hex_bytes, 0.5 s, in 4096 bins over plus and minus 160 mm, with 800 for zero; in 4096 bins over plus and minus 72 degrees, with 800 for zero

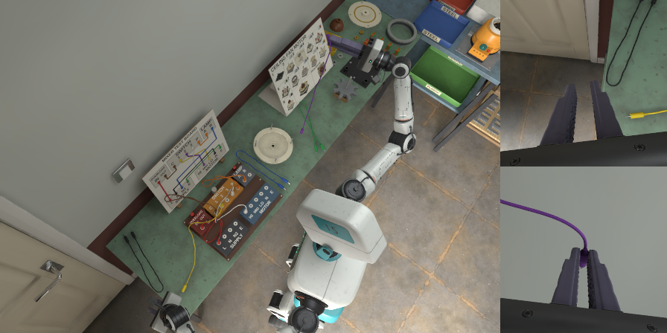R 346 1150 976, -91 0 41, 0 -100 0, 11. L -287 1631 108, -46 86 20, 41 0 91, 20. Base. Camera 1825, 4 92 39, 100 -5 0

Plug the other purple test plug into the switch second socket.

804805802800800800FFF800800800800800800D72800800800
